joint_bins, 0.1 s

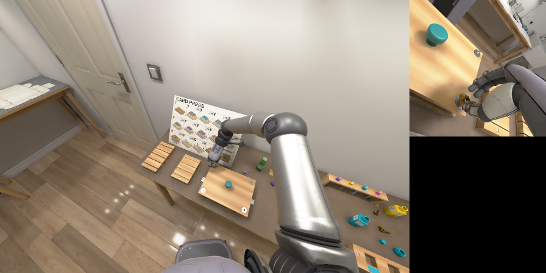R joints 108 15 23 71 -1 -66 -135, 474 -92 885, 0 0 -100, -71 71 0, 15, tips 13 25 104, 20 54 105, 5 53 105, -8 34 55. Torso joints 823. Base. Head -5 49. Camera 129 -8 1493, 66 -6 -75, -9 -100 0

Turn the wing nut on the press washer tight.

127 128 128 127 128 128 128 49 128 128 128 128 128 128 128 128 128 128 128 128 128 128 128 128 128 128
